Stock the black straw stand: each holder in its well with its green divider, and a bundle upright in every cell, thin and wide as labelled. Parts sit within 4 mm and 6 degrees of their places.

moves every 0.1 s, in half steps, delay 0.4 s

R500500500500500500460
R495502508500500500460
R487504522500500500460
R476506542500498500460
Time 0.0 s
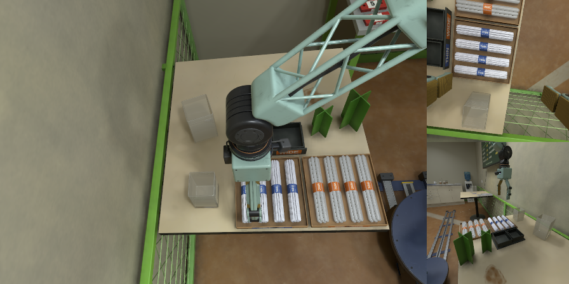C559 R498703332500600500497500400176e588542329

R466506564500496500469
R457508584500494500500
R448510593500494500500
R446510597500492500500
R447510599501492502500
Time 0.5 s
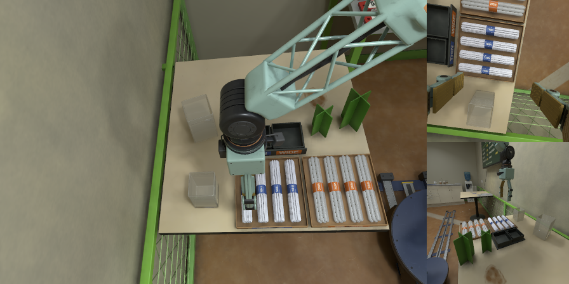C559 R494704340500600500499500400126e585546334

R447510599501492502500
R447508599502490503500
R445510600502490503500
R447508599502490503500
R447512599504490502500
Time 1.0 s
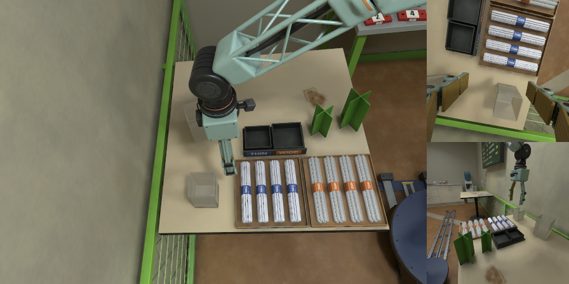C559 R480706366502600499506499400124e576559350

R447512599504490502500
R447514599502490503500
R448516601502490503500
R451520594503490505500
R455526585503492505500
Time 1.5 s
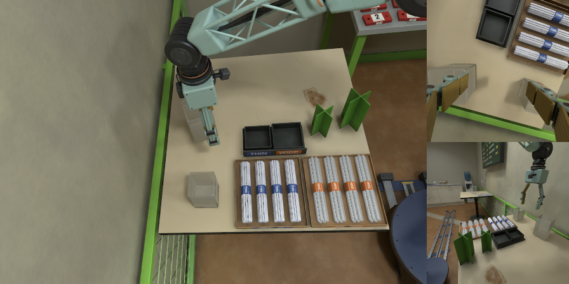C559 R465708393502600499516498401124e568578365

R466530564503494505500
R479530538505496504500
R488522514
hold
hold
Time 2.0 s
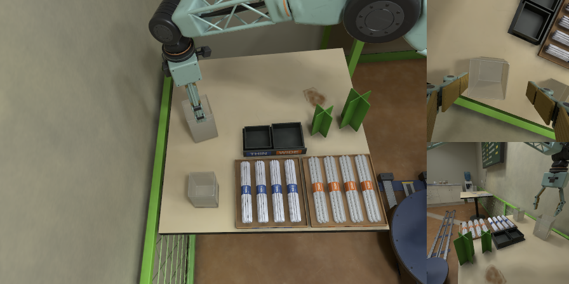C559 R454714416502600498524498403124e561603379

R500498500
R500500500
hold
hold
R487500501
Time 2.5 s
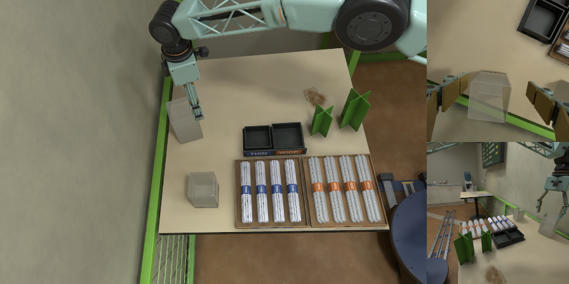C559 R452717418500600500525500403124e560606379

R470498501499500503500
R449496500498500508500
R436488501496500514500
R431484501495500524500
R438488502492502530500
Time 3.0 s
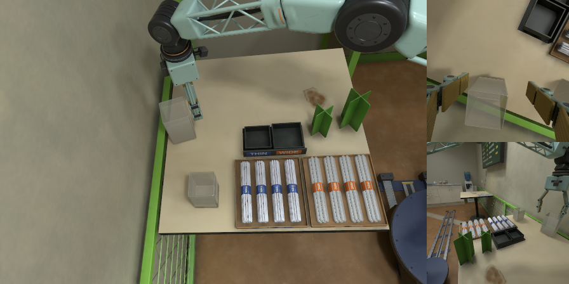C559 R449716418500600500525500403124e559609379

R456488500492502533500
R469504502492500530500
R485516502495502524500
R493520504498502515500
R498516501
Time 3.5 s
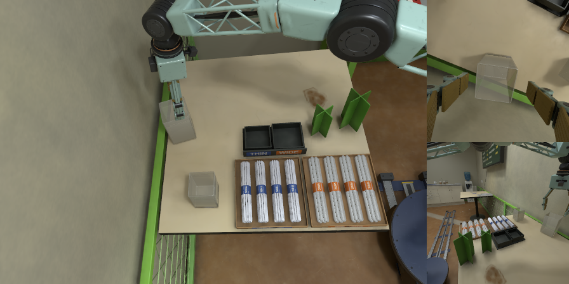C559 R434713418481598495524500403124e559611381

hold
hold
hold
hold
hold
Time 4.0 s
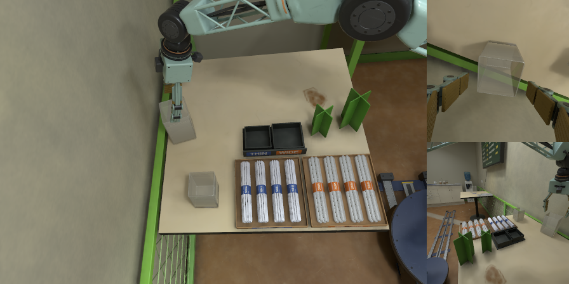C559 R432717419470595493524500403124e563603383

R499514498
R499528498
R499544498
R499548498498500501500
R499542498
R500534500
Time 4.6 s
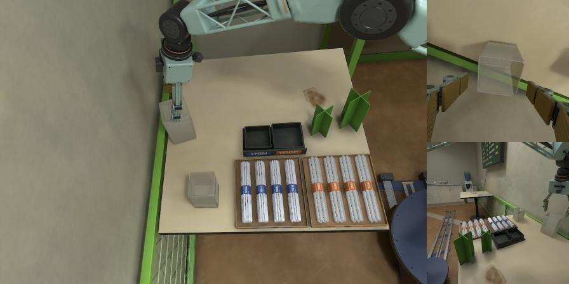C559 R432719418470595493524500403124e562605383

R502516499
hold
hold
R501500502500500500471
hold
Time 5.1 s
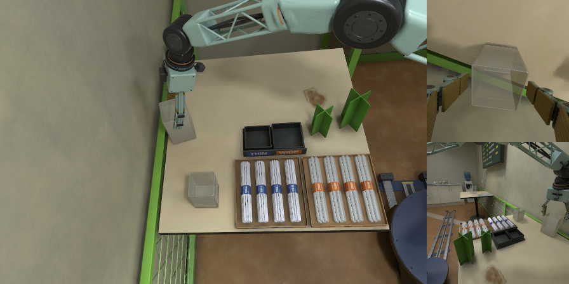C559 R432729418470595492524499403124e561610384

R500500500
hold
hold
hold
hold
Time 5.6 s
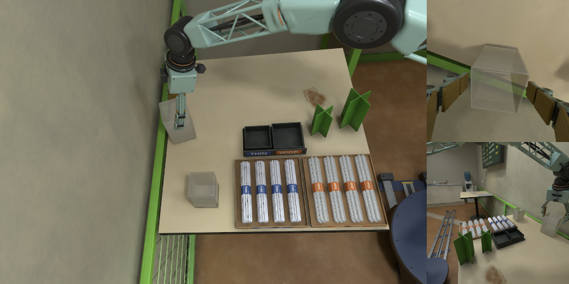C559 R432730418470595492524499403115e561609384

hold
R500486500
R504470500500498500500
R521452497500490500500
R545448494499482498500
R570454489499474498500
R590466486501468497500
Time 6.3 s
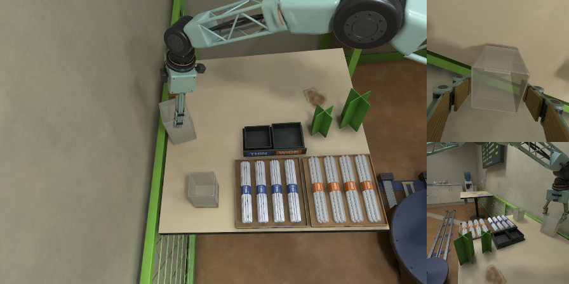C559 R432728418470595492524500403097e562607384

R598478484500464496500
R599484483497462495500
R599488483497462495500
R602490484499462494500
R602492484499462494500
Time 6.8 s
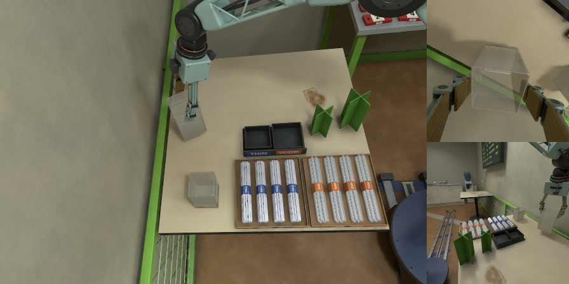C559 R448717415471595487544501410097e572584384

R601496482497462495500
R599498483497462495500
R601496482499462494500
R601498482499462494500
R601498482497462495500
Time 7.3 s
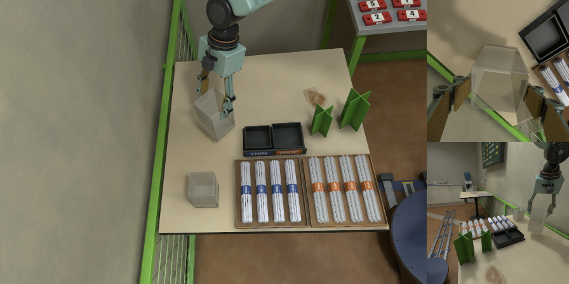C559 R475714411478595479572501431097e583566386

R600498485497462495500
R602498484497464495500
R601498482498462497500
R601500482498462497500
R592502483500466496500
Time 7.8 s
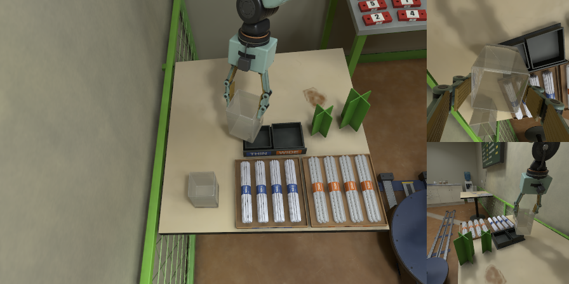C559 R502714406486595473591501459097e593555387

R581508487499470494500
R555514491497478495500
R530520496498488497500
R512514497
R503506498500498496500
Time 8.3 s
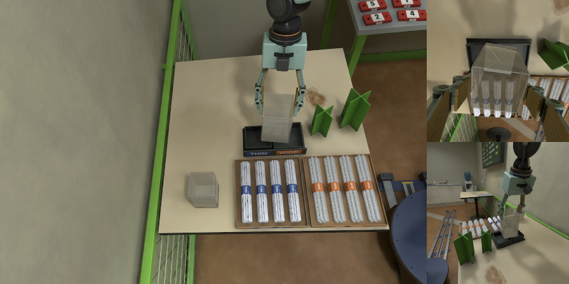C559 R528714401495595470599502490097e601546387

R500500500
hold
R500500500
R498508501
R497514502
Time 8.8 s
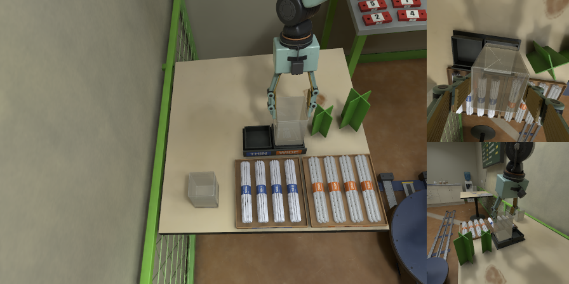C559 R534717400499595469600500498097e601547388

R498520501
R500524500
R500530500
R500532500
R500530500
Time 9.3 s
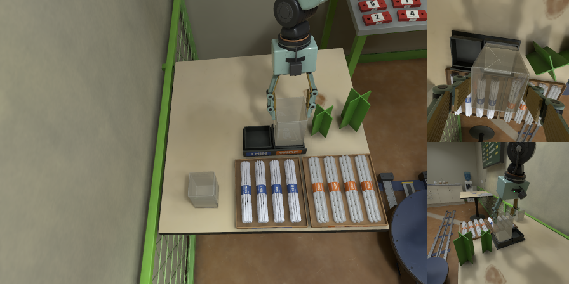C559 R533719401500595469600500498097e599549389

R500524500
hold
R500504500
hold
hold
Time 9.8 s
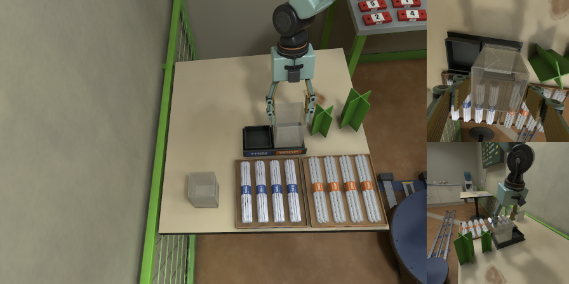C559 R533727401500595468600499498097e596554391

R500500500502500499514
hold
hold
R500500500500500500500
R500500500
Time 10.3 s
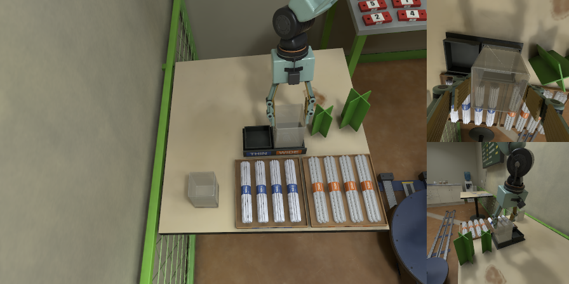C559 R533728401500595469600499498098e596554391

hold
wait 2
R500486500
R500470500
R500452500
R496444498500502500500
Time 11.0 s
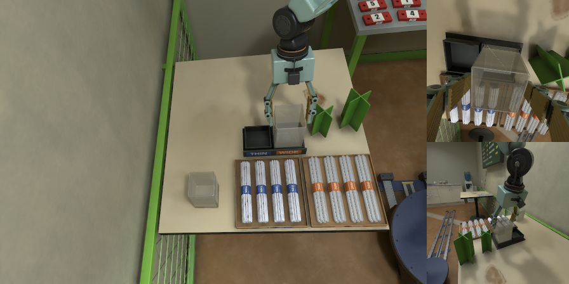C559 R533728401500595469600499498112e596554391

R480442486501510497500
R461450474504522495500
R445472463505530492500
R441488459505534492500
R436500459505534492500
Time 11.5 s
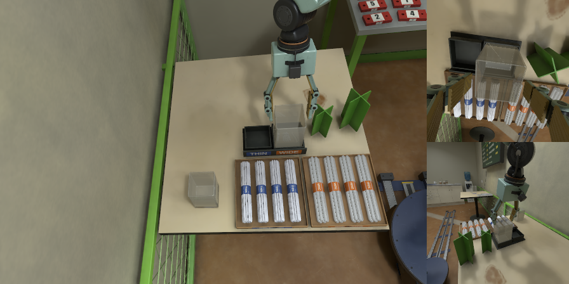C559 R533717400499595469600500496112e600547387

R438502458506534494500
R439502460505536497500
R439504460505536497500
R438504458505536497500
R438508458507536496500
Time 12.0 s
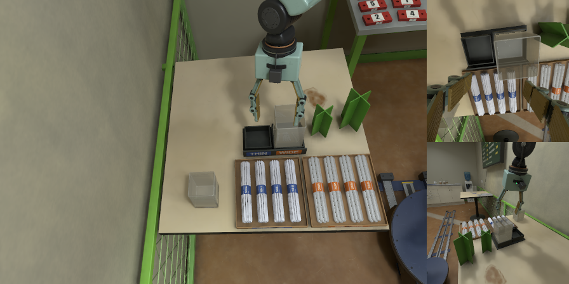C559 R518712390498597475594493467112e595547376

R441510459507534496500
R440510457505534497500
R440508457505536497500
R438508458505536497500
R438510458506536499500
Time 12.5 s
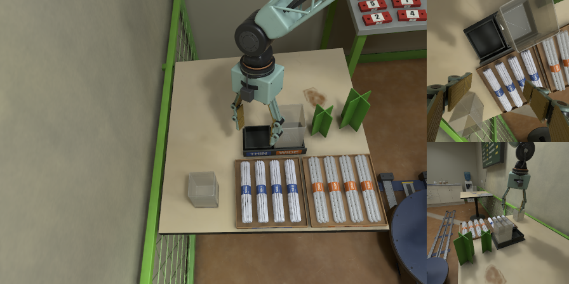C559 R501713379496598481577491437112e586552366

R441510459506536499500
R441510456505534497500
R441512459507534496500
R441514459508536498500
R441514456506536499500
